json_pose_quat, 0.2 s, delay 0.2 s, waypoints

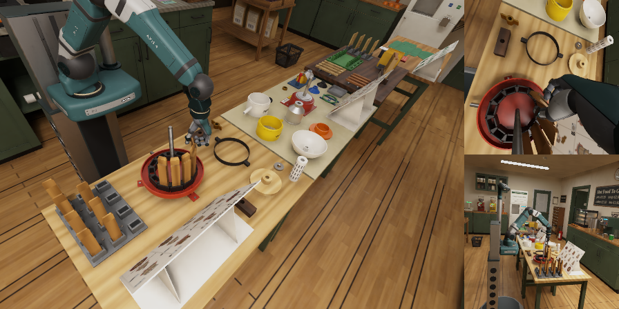R 515 130 982, -31 -52 -80, 41 69 -60, 4, tips 17 44 123, 23 62 91, 5 64 94. Base. Camera 989 -294 1585, -38 59 -71, 75 65 13
{"arm": {"position": [0.515, 0.130, 0.982], "rotation": [0.083, -0.252, -0.915, 0.305], "gripper": 0.004, "thumb": [0.017, 0.044, 0.123], "index": [0.023, 0.062, 0.091], "middle": [0.005, 0.064, 0.094]}, "base": [0.000, 0.000, 0.000]}

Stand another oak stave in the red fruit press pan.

{"arm": {"position": [0.511, 0.123, 1.069], "rotation": [0.099, -0.292, -0.903, 0.300], "gripper": 0.000, "thumb": [0.017, 0.047, 0.122], "index": [0.023, 0.062, 0.092], "middle": [0.005, 0.063, 0.094]}}
